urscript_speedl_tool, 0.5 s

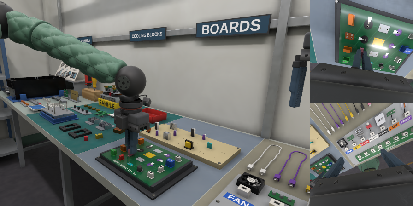R 296 77 307, 0 100 0, 49 0 -87, 110. L -67 277 553, 0 100 0, 72 0 -70, 6. Camera 308, 0 23 97, 100 -1 0

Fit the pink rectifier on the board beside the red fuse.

speedl(in_tool([0.000, 0.000, 0.000, 0.00, 0.00, 0.00]), a=5) # right
rq_move(0) # right
speedl(in_tool([-0.001, 0.000, 0.008, 0.00, 0.00, 0.00]), a=5) # left
rq_move(218) # left
